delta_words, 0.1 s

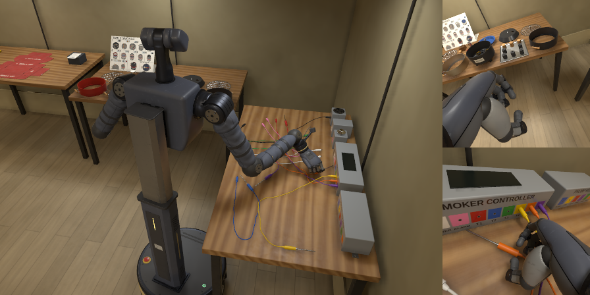R 479 1159 1347, 29 94 18, 54 -1 -84, 12, tips 17 27 106, 18 65 108, 6 43 74, -10 40 66, -21 39 59. L -377 1008 1774, 34 94 -1, -1 0 -100, 12, tips 17 -27 107, 17 -66 108, 6 -44 74, -10 -40 66, -21 -39 60. Base. Camera 2032, -1 60 80, 100 1 0

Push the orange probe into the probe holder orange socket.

R right 14 down 17 near 2 cw 2 open 1t500500500i500499500m500501500r500500500l501500500 L right 0 close 1i500500500m500500500r500500500l500500500 B500500500
